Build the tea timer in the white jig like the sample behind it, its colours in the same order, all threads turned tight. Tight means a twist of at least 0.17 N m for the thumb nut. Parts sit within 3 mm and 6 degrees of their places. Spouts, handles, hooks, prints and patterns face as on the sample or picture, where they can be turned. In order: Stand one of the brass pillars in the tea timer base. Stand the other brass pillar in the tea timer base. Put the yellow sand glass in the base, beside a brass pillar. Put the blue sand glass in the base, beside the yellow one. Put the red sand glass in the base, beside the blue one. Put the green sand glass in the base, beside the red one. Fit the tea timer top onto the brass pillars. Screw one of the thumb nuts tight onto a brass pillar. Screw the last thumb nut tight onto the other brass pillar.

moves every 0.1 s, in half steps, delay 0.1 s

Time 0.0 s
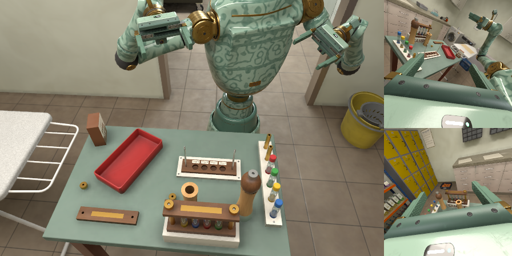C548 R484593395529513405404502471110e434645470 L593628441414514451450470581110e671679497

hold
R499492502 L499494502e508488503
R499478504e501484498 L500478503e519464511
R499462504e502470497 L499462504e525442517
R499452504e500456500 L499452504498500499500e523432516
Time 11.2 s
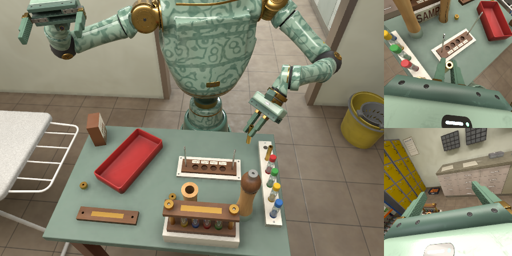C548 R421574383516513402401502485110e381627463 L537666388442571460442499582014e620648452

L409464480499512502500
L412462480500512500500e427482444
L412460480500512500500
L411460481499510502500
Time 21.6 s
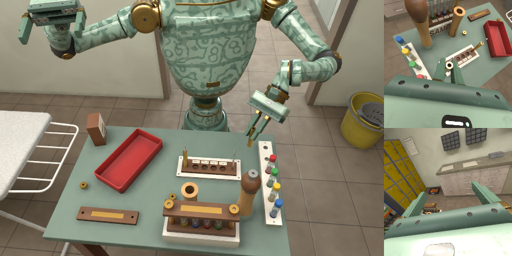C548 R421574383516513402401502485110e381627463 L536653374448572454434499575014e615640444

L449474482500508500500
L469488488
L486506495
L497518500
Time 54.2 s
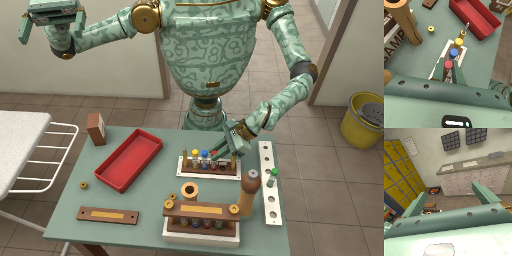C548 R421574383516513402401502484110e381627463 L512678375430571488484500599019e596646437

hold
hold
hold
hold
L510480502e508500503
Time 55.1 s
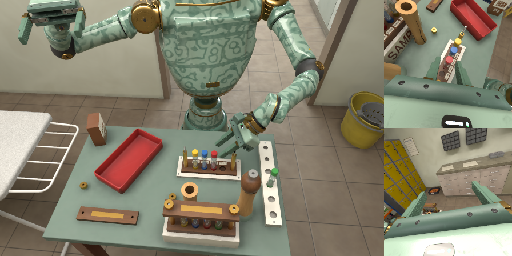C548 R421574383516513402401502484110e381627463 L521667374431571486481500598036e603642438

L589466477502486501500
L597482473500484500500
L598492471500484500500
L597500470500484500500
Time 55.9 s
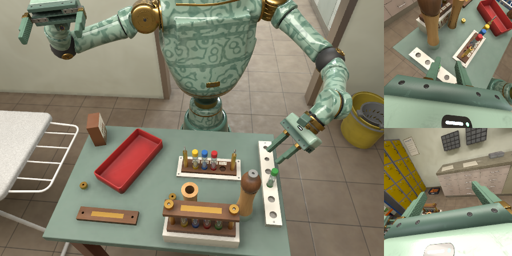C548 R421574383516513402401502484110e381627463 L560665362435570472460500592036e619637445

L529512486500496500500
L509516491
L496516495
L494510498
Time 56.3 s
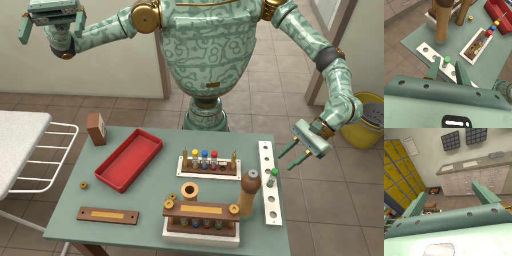C548 R421574383516513402401502484110e381627463 L564667359435570471459499591036e618637445

hold
hold
hold
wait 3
L492512497
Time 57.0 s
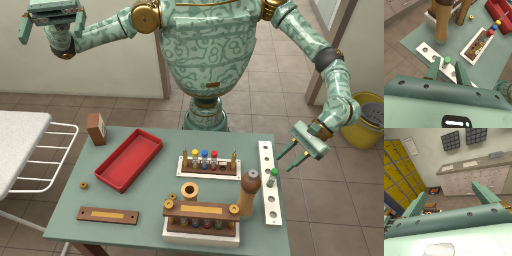C548 R421574383516513402401502484110e381627463 L563668359435570471459500591036e618638445

L485526494
L482532495
L483532493
L485528494
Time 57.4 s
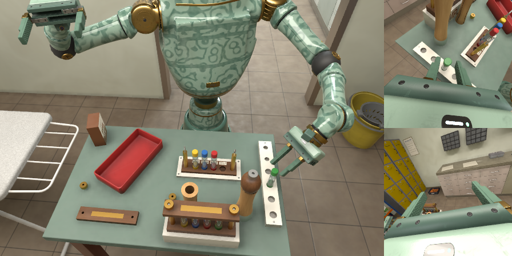C548 R421574383516513402401502484110e381627463 L560675357435570471459499591036e614641443

L486522495
L492512497
hold
hold
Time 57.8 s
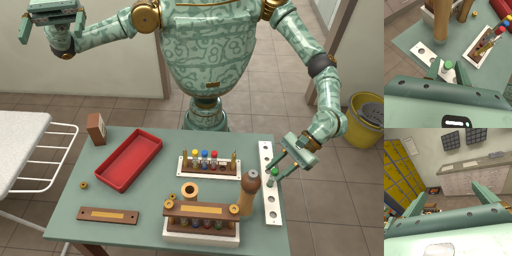C548 R421574383516513402401502484110e381627463 L558678356435570471459500591036e612642443

L502500501
L502500501500500500480
hold
hold
hold
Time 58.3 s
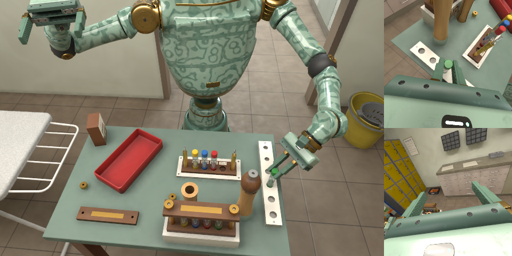C548 R421574383516513402401502484110e381627463 L558678356435570471459500591019e612642443

hold
L500498500500500500496
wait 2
L499500502
L499496502
L500476500
L500452500
L492440501500504500500
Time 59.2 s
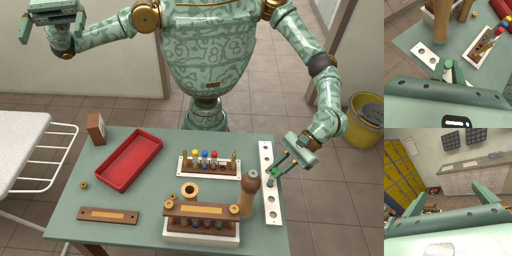C548 R421574383516513402401502484110e381627463 L558676356435570471459499591019e612641442

L479436502500510500500e490472483
L460430498500516500500
L441428493500522500500
L427440493500526500500
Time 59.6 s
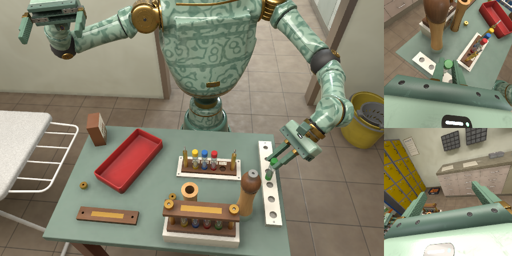C548 R421574383516513402401502484110e381627463 L553662356433570476465499594019e610634438

L418458499500526500500
L417484510498524499500
L422508524497524500500
L432532541499526502500
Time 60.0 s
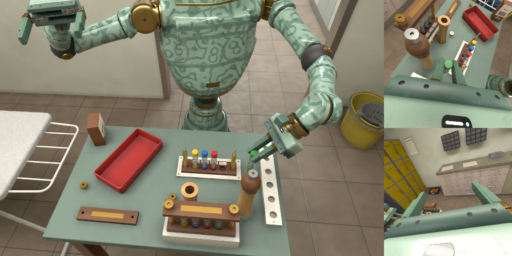C548 R420574382516513402401502485110e381627463 L536653356430571489484500599019e597625430

L443548553500526500500
L456554559500522500500
L470556560500518500500
L484546547502514501500
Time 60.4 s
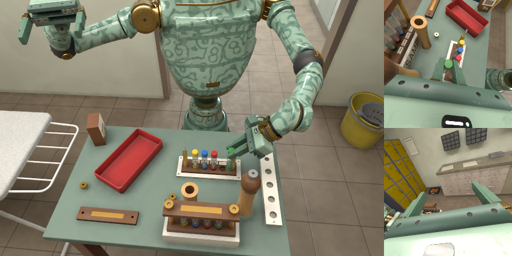C548 R421574382516513402401502484110e381627463 L523663367429571502503501600019e593631431

L491536533502510501500
L496530519
L500524507
L502514501
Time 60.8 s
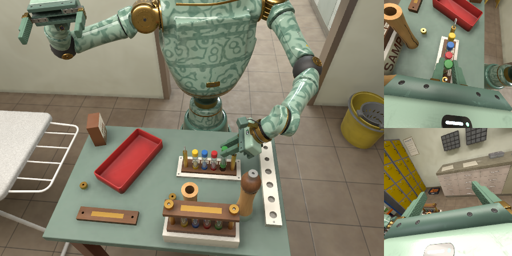C548 R421574383516513402401502484110e381627463 L520671374429570507510500599019e595638433

L500504500
hold
hold
hold
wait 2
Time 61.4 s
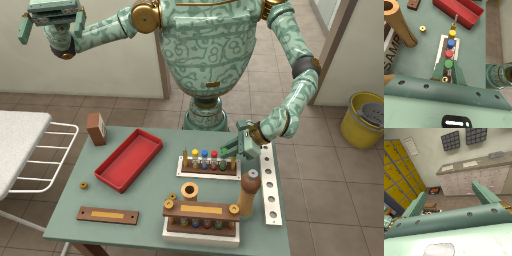C548 R421574383516513402401502484110e381627463 L520673374429570507510500599019e595639434

L502500501
L502502501
L500504500
L500506500
L500508500
L502508501
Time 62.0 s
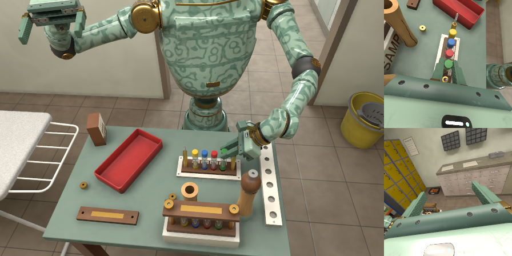C548 R421574383516513402401502484110e381627463 L520674374429570507510500599019e595639434

L502508501
L500508500
L500508500
L499508502
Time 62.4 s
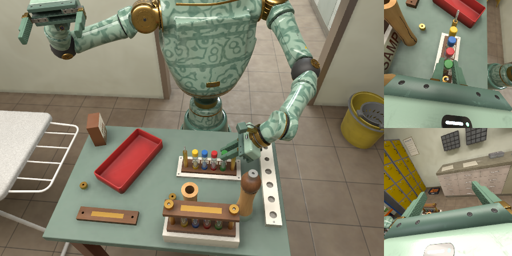C548 R421574383516513402401502484110e381627463 L520677374429570507510500599019e594640434

L499506502
hold
hold
hold
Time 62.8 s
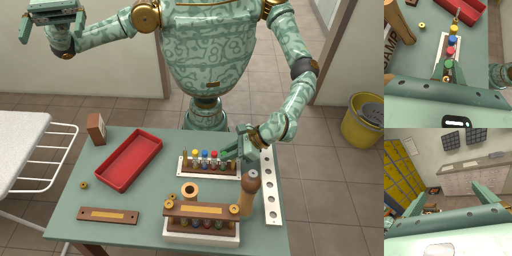C548 R421574383516513402401502484110e381627463 L520678374429570507510500599019e594640434

L502500501500500500514
hold
hold
hold
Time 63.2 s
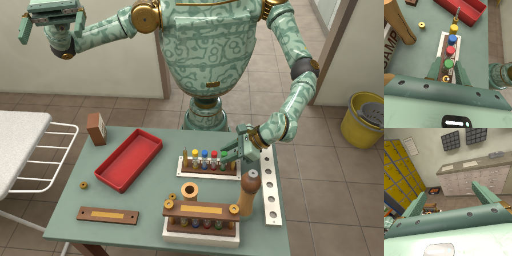C548 R421574383516513402401502484110e381627463 L520678374429570507510500599033e594640434

hold
hold
L510480500
L518464498e514490500
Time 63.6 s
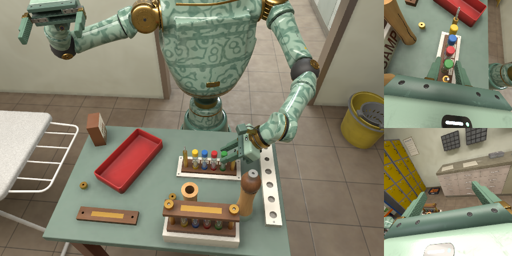C548 R421574382516513402401502484110e381627463 L521676374429570507510500599033e595640434

L513462499
L502466501
L489464502
L485464504
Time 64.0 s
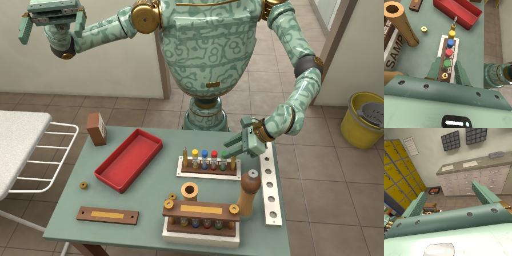C548 R421574383516513402401502484110e381627463 L522669374429570507510500600033e596638434

L490468503
L497474500
L500486500
hold
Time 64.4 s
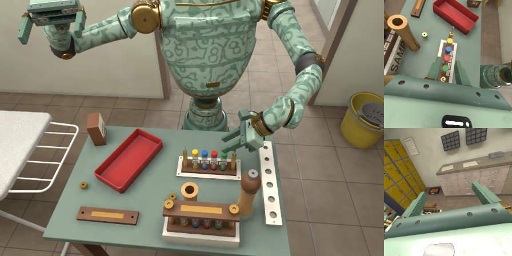C548 R421574383516513402401502484110e381627463 L521663374429570507510500599033e596634432

hold
B499498501
B497494505
B495487511
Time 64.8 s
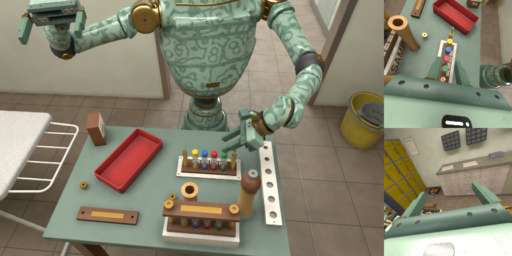C548 R421574382516513402401502484110e380627463 L520663375429570507509500600033e595634433

B493480516
B490474521
B488469525
B487466528
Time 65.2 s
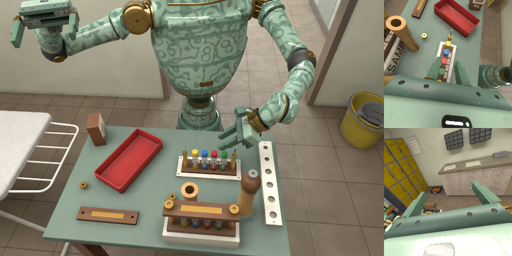C548 R417574379522513403403502478110e371627457 L517663378429570502503500600033e588634441

B486463530
B485461531
B485461531
L499498502 B486463530
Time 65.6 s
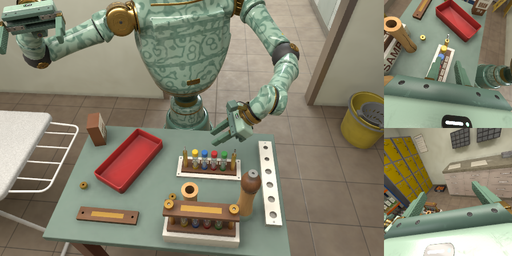C548 R411574374531513406405502469110e359627447 L511663382429570496494500600033e576634451

B487465528
B488469525
B490474521
B492479517
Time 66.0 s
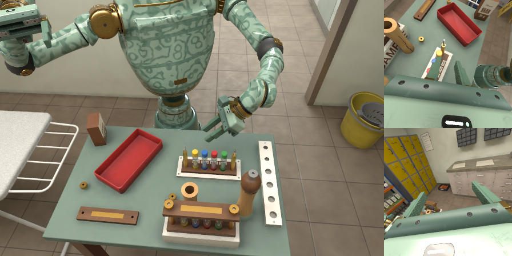C548 R407574369539513409408502461110e349627438 L506663385430570490486500599033e566634459

B494485512
B497492506
hold
hold
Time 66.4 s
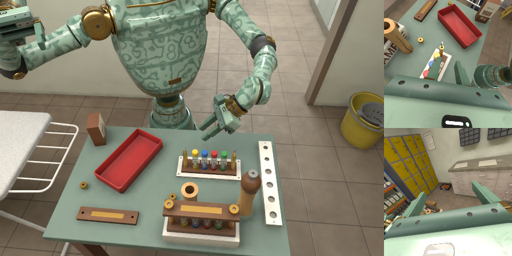C548 R405574367541513410409502459110e347627435 L504663386430570489484500599033e562634461

hold
hold
hold
R499490502 L500490500
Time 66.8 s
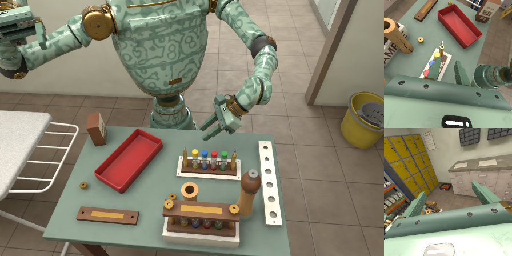C548 R406574367541513410409502459110e347627435 L504663386430570489484500599033e562634461

R502484501 L503480502
R507500497502498501500 L510478510500498500500
R510528492503494502460 L522484521500494500500
R515558486508490503460 L539488535501488498500
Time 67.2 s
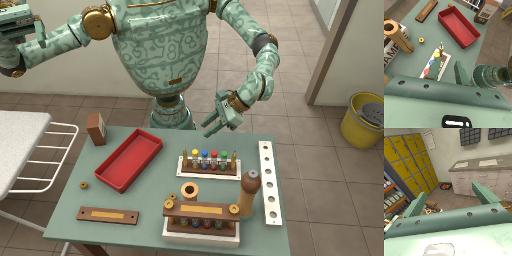C548 R407575367542515411410501457098e347627435 L507659388430570487482500598033e566633463

R521580481513484506467 L554490548502484497500
R525590478516480509500 L563492554501480496500
R523592477516478509500 L567496554501476496500
R520590475516478511500 L565500553502474497500
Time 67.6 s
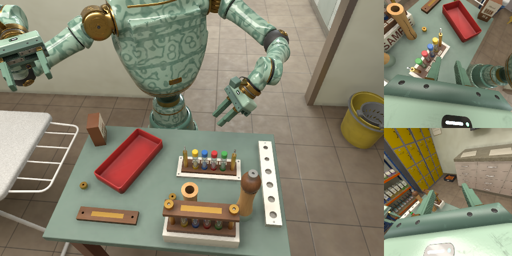C548 R411592362552525418415502447065e349635435 L518658397434572478469500595033e577635473

R520586475517476514500 L564504552502474497500
R519584477517476514500 L565508553503474495500
R518582478517476514500 L566510552505476496500
R516578477516474516500 L565508553504478498500e532506576
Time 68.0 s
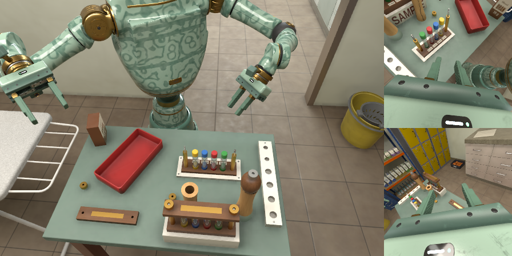C548 R416614356563542435428501431065e350638436 L535659410443575466448500586033e590637494

R516576477515474518500 L564508555502478497500
R516576477515474518500 L558504550502482497500
R515576479513474516500e507474476 L546500542503488500500
R513578478512476518500e517486468 L533498530
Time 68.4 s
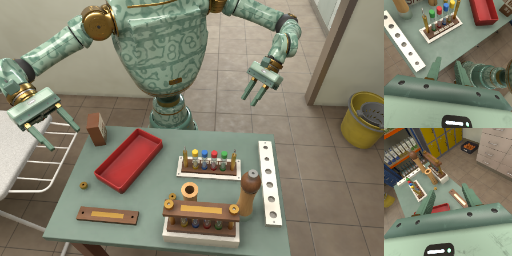C548 R419629351568555452441501419065e349634434 L546660420449576460438500578033e595637507

R513578475511476520500e528496461 L519498518501500498500
R513578475511476520500e537506458 L509500509
R514578476509474521500
R514580476508474520500
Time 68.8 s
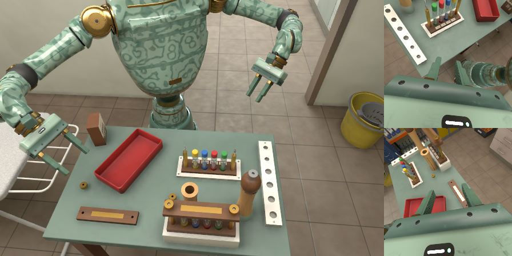C548 R423648345566570472460501408065e358633423 L550660423450577460437500577033e596635513

R516582474508476520500
R516584474505478521500
R516586474503478520500
R516590474503478520500
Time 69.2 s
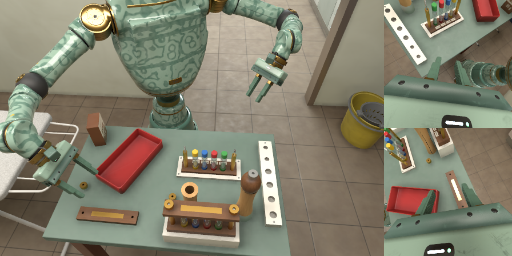C548 R426665340560579486475501403065e367635416 L550660423450577460437499577033e596635513

R517590473502480518500
R516580477501484516500
R513568485500490510500
R510548492498496506500
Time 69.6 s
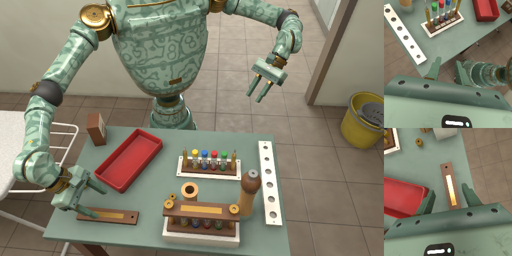C548 R429683334552586496490501401065e381637408 L550660423450577460437499577033e596635513

R506528499
R502512501
R502502501500500500500
hold
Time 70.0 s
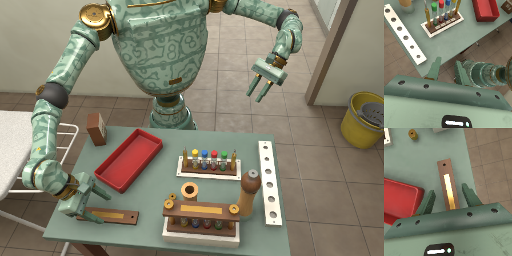C548 R430689334550586496491500400065e385639406 L550660423450577460437499577033e596635513

hold
hold
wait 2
R500522500
R503544500500502500500
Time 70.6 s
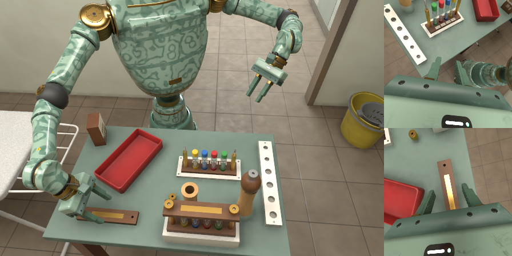C548 R430689334550586495491500400065e385639406 L550660423450577460437499577033e596635513

R503548500
R503540500
R502524501
hold
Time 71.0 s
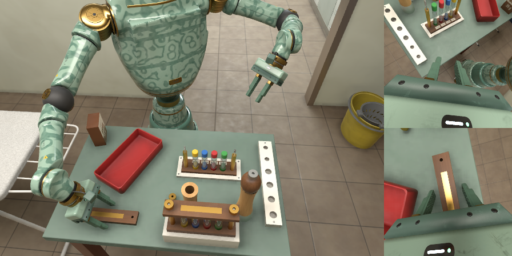C548 R431699333550586495490501401065e389642406 L550660423450577460437499577033e596635513

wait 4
R500498500
hold
hold
R499498502500500500469
hold
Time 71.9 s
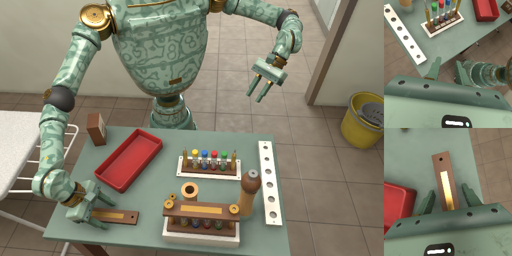C548 R431699333550586495490500401063e389642407 L550660423450577460437499577033e596635513

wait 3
R500498500500500500491
hold
hold
R500488500
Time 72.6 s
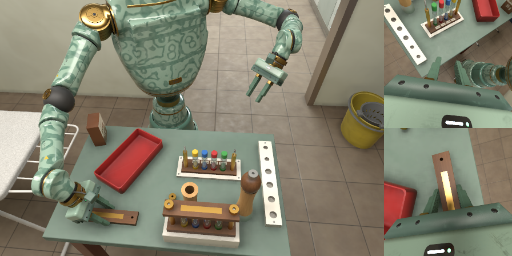C548 R431699333550587495490500401040e389642406 L550660423450577460437499577033e596635513

R503474502
R511456508e485498504
R524444514
R543436525
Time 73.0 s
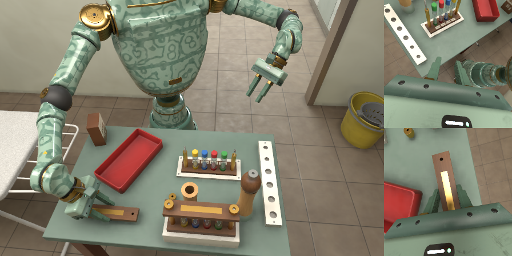C548 R434691335550587495490500401040e386641407 L550660423450577460437499577033e596635513

R562434536
R574440544
R580450549
R582458550
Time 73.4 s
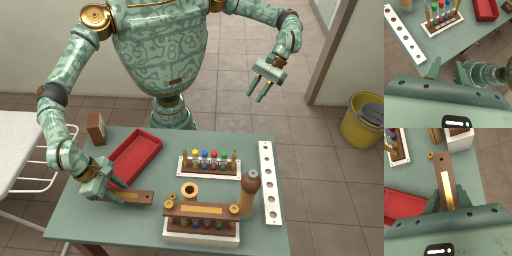C548 R447679343549587495489500401040e384640408 L550660423450577460437499577033e596635513

R585464550
R588466549
R588468549e540508489
R590472549e547508489
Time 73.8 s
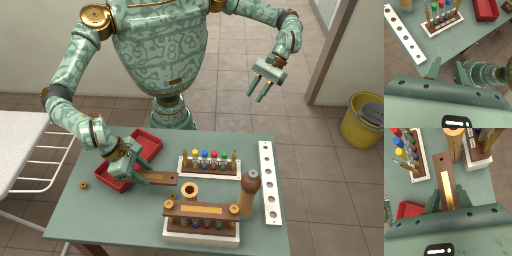C548 R468671355549587495490500401040e390641406 L550660423450577460437499577033e596635513

R592472547e552504488
R591474544
R591474544
R592476543
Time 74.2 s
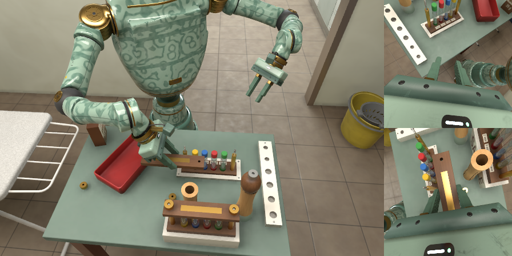C548 R486666364549587495490501401040e400641403 L550660423450577460437499577033e596635513

R592476543
R584480537
R573486532e565498502
R554496523e548502504
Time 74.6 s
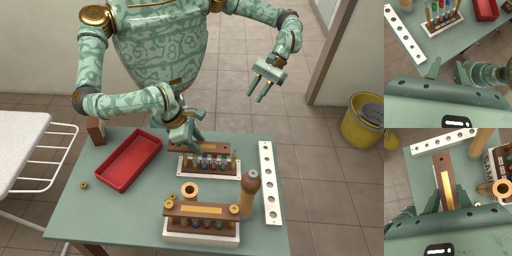C548 R508661373549587495490501401040e418639402 L550660423450577460437499577033e596635513

R534504514e526496501
R515514506e507498500
R503520502e497502500 L499498502
R499514502
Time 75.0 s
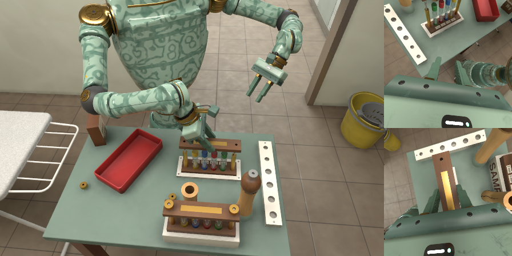C548 R513663375549587495490501401040e422639402 L550660423450577460437499577033e596635513

hold
hold
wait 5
R499502502
R498504503
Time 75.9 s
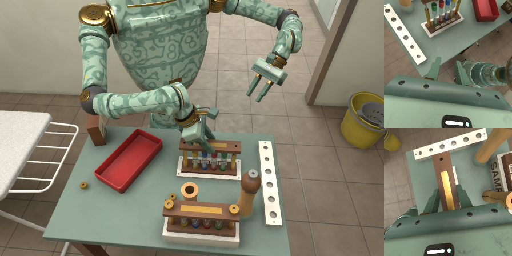C548 R512665375550587495490500401040e421639402 L550660424450577460437499577033e596635513

R499506502
R499508502
R499510502
R499510502
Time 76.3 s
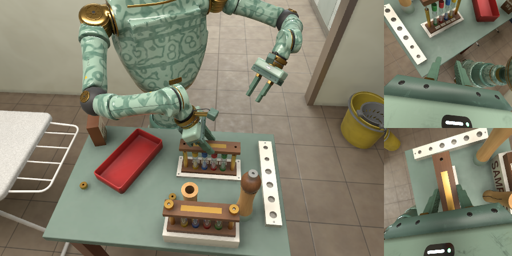C548 R512667375550587495490500401040e420641402 L550660424450577460437499577033e596635513

R500508500
R500508500
R499508502
R499508502
